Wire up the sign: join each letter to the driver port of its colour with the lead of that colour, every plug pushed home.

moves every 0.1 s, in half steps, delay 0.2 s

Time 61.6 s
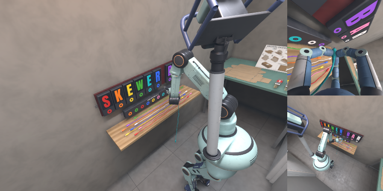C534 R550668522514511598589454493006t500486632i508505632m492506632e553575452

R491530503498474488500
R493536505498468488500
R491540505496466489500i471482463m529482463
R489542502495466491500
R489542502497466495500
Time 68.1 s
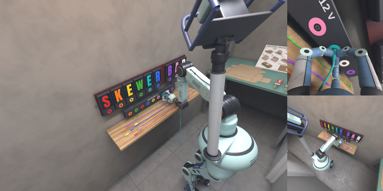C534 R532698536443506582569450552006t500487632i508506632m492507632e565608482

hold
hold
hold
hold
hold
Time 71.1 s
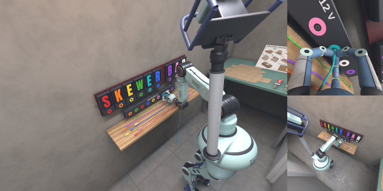C534 R532698536443506582569449552006t500487632i508505633m492507633e565608482

hold
hold
hold
hold
hold
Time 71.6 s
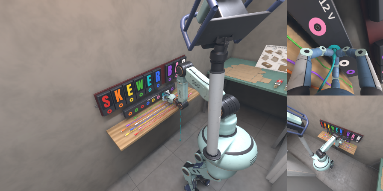C534 R532698536443506582569449552006t500487632i508505633m492507633e565608482

hold
hold
hold
hold
hold
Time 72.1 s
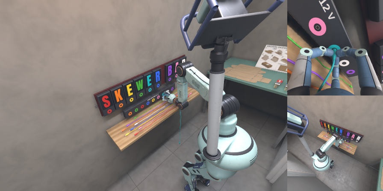C534 R532698536443506582569449552006t500487632i508505633m492507633e565608482

hold
hold
hold
hold
hold
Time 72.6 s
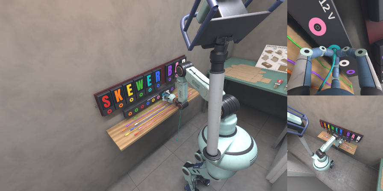C534 R532698536443506582569449552006t500487632i508505633m492507633e565608482

hold
hold
hold
hold
hold
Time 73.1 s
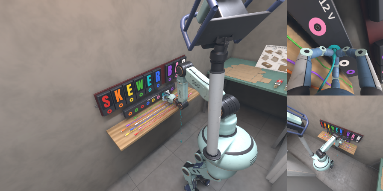C534 R532698536443506582569449552006t500487632i508505633m492507633e565608482

hold
hold
hold
hold
hold
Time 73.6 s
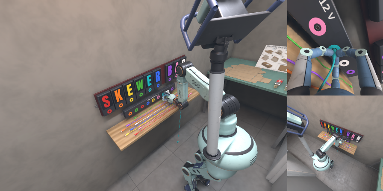C534 R532698536443506582569449552006t500487632i508505633m492507633e565608482

hold
hold
hold
hold
hold
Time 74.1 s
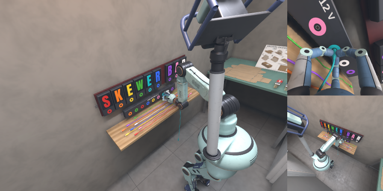C534 R532698536443506582569449552006t500487632i508505633m492507633e565607482

hold
hold
hold
hold
hold
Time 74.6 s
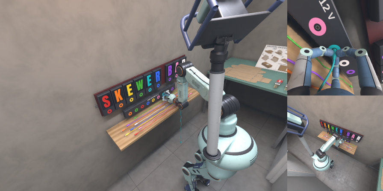C534 R532698536443506582569449552006t500487632i508505633m492507633e565607482

hold
hold
hold
hold
hold
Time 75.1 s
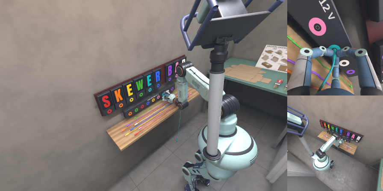C534 R532698536443506582569449552006t500487632i508505633m492507633e565607482

hold
hold
hold
hold
hold
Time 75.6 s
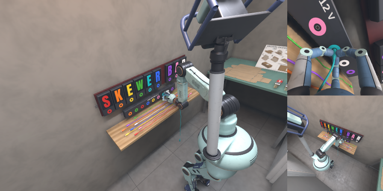C534 R532698536443506582569449552006t500487632i508505633m492507633e565607482

hold
hold
hold
hold
hold
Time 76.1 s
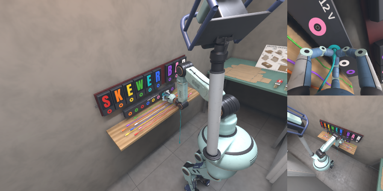C534 R532698536443506582569449552006t500487632i508505633m492507633e565607482

hold
hold
hold
hold
hold
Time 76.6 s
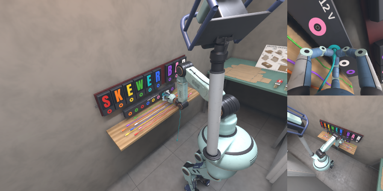C534 R532698536443506582569449552006t500487632i508505633m492507633e565607482

hold
hold
hold
hold
hold
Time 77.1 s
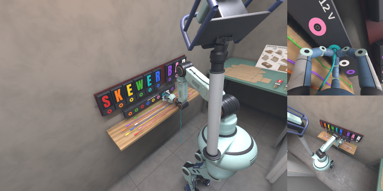C534 R532698536443506582569449552006t500487632i508505633m492507633e565607482

hold
hold
hold
hold
hold
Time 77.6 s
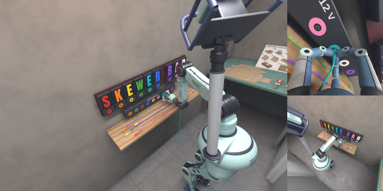C534 R532698536443506582569449552006t500487632i508505633m492507633e565607482

hold
hold
hold
hold
hold
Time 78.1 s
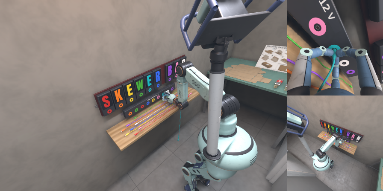C534 R532698536443506582569449552006t500487632i508505633m492507633e565607482

hold
hold
hold
hold
hold
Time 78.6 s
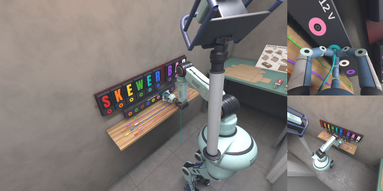C534 R532698536443506582569449552006t500487632i508505633m492507633e565607482

hold
hold
hold
hold
hold
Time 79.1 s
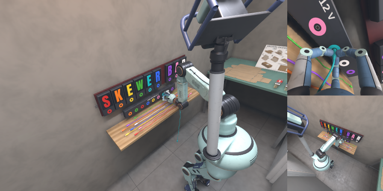C534 R532698536443506582569449552006t500487632i508505633m492507633e565607482

hold
hold
hold
hold
hold
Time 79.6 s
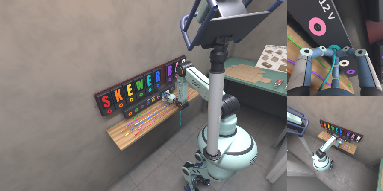C534 R532698536443506582569449552006t500487632i508505633m492507633e565607482

hold
hold
hold
hold
hold
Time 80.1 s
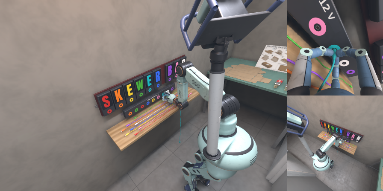C534 R532698536443506582569449552006t500487632i508505633m492507633e565607482

hold
hold
hold
hold
hold
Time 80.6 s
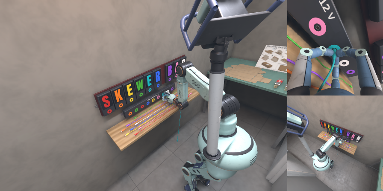C534 R532698536443506582569449552006t500487632i508505633m492507633e565607482

hold
hold
hold
hold
hold
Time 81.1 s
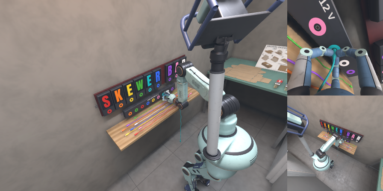C534 R532698536443506582569449552006t500487632i508505633m492507633e565607482

hold
hold
hold
hold
hold
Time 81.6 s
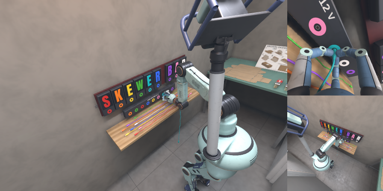C534 R532698536443506582569449552006t500487632i508505633m492507633e565607482

hold
hold
hold
hold
hold
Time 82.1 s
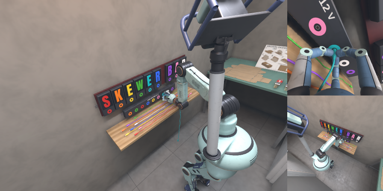C534 R532698536443506582569449552006t500487632i508505633m492507633e565607482

hold
hold
hold
hold
hold
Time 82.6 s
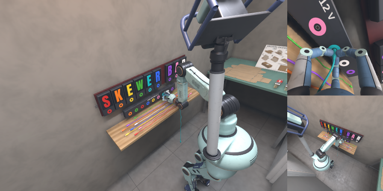C534 R532698536443506582569449552006t500487632i508505633m492507633e565607482

hold
hold
hold
hold
hold
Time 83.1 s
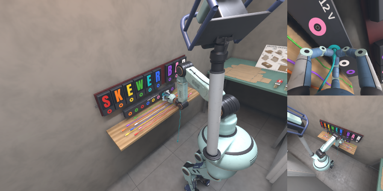C534 R532698536443506582569449552006t500487632i508505633m492507633e565607482

hold
hold
hold
hold
hold
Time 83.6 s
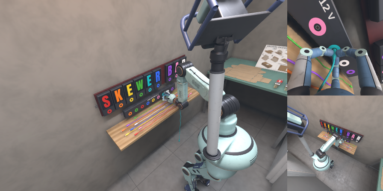C534 R532698536443506582569449552006t500487632i508505633m492507633e565607482

hold
hold
hold
hold
hold
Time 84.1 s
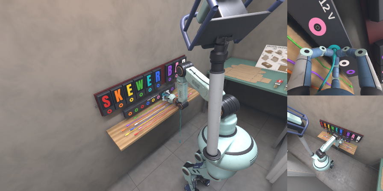C534 R532698536443506582569449552006t500487632i508505633m492507633e565607482

hold
hold
hold
hold
hold
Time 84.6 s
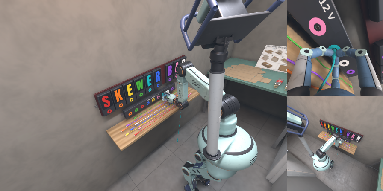C534 R532698536443506582569449552006t500487632i508505633m492507633e565607482

hold
hold
hold
hold
hold
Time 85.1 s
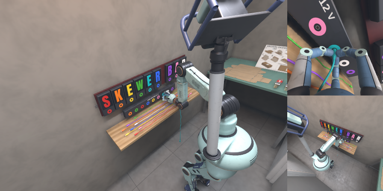C534 R532698536443506582569449552006t500487632i508505633m492507633e565607482

hold
hold
hold
hold
hold
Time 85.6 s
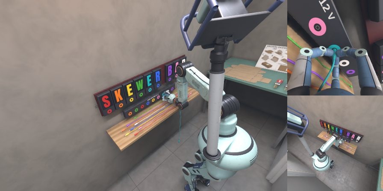C534 R532698536443506582569449552006t500487632i508505633m492507633e565607482

hold
hold
hold
hold
hold
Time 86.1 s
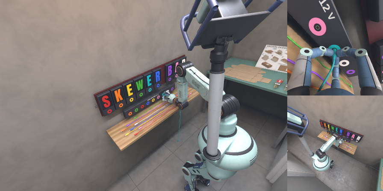C534 R532698536443506582569449552006t500487632i508505633m492507633e565607482

hold
hold
hold
hold
hold
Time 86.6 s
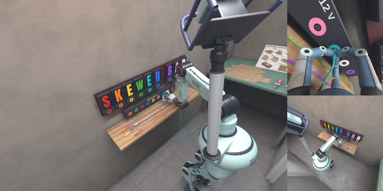C534 R532698536443506582569450552006t500487632i508505633m492507633e565607482

hold
hold
hold
hold
hold
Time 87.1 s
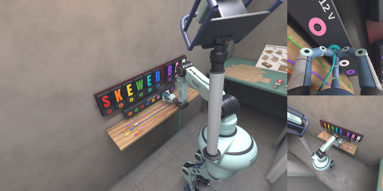C534 R532698536443506582569449552006t500487632i508505633m492507633e565607482

hold
hold
hold
hold
hold
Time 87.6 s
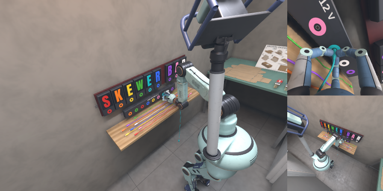C534 R532698536443506582569450552006t500487632i508505633m492507633e565607482

hold
hold
hold
hold
hold
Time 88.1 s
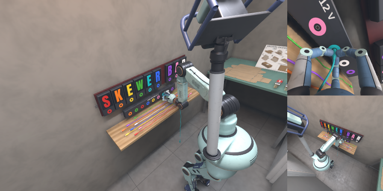C534 R532698536443506582569450552006t500487632i508505633m492507633e565607482

hold
hold
hold
hold
hold
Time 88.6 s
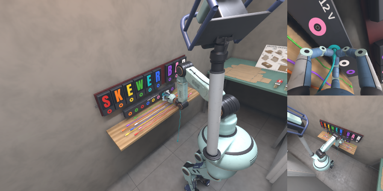C534 R532698536443506582569449552006t500487632i508505633m492507633e565607482

hold
hold
hold
hold
hold
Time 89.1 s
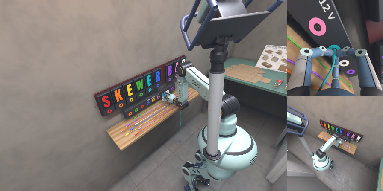C534 R532698536443506582569449552006t500487632i508505633m492507633e565607482

hold
hold
hold
hold
hold
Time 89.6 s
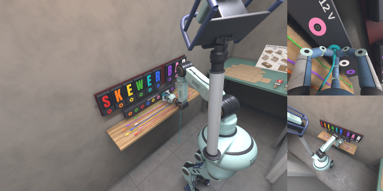C534 R532698536443506582569449552006t500487632i508505633m492507633e565607482

hold
hold
hold
hold
hold
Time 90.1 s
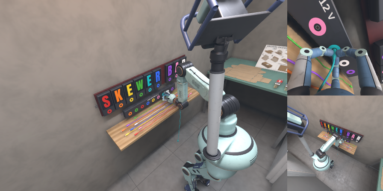C534 R532698536443506582569449552006t500487632i508505633m492507633e565607482

hold
hold
hold
hold
hold
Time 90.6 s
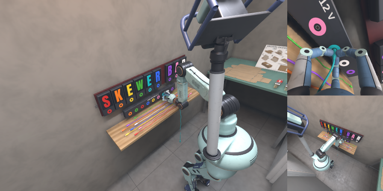C534 R532698536443506582569450552006t500487632i508505633m492507633e565607482

hold
hold
hold
hold
hold
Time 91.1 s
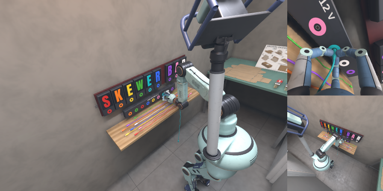C534 R532698536443506582569449552006t500487632i508505633m492507633e565607482

hold
hold
hold
hold
hold
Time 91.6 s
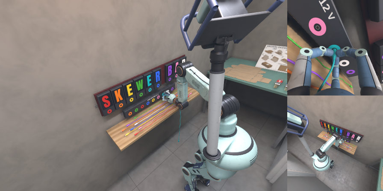C534 R532698536443506582569450552006t500487632i508505633m492507633e565607482

hold
hold
hold
hold
Rt500516488i479487480m521487480
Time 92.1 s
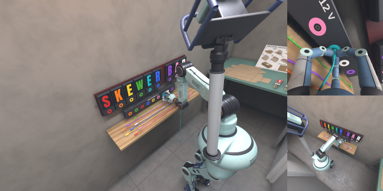C534 R532698536443506582569450552006t500487632i508505633m492507633e565607482

Rt500503498i495497497m504497497
Rt500498500i501501500m499501500
R500500500t500496500i503502500m497502500
Rt500493500i509505500m492504500
Rt500493500i509504500m491503500
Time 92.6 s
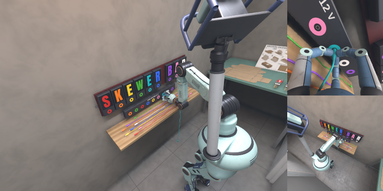C534 R532698536443506582569450552006t500486632i508505633m492507633e566607482

Rt500498500i506503500m494502500
Rt500501500i502501500m498500500
R503500496
R510500489
R520496477t500501500
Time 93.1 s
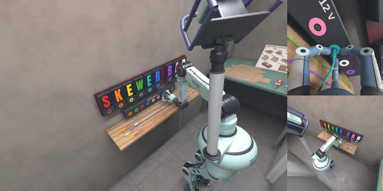C534 R532698536443506582569449552024t500479633i517510633m483510633e566607482

R528488464
R534474457
R528454456498500498500
R511446459497496493500
R485460459494490487500
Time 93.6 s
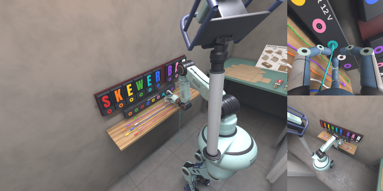C534 R538695528443506582569450552023t500481633i517510633m484510633e568605482

R461484457489486482500
R443502454488482476500
R433510452489480472500
R431514454490478472500
R431514450489476472500
